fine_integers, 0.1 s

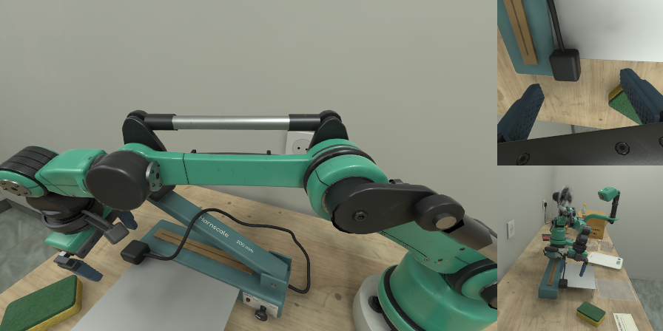R 368 315 128, 19 -11 -97, -57 79 -20, 76. Camera 67 281 409, 64 -56 -52, -66 -75 0
36811,31498,12775,-9297,28308,-2486,7568

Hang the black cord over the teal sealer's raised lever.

34959,32953,15812,-9201,28194,-1932,7600
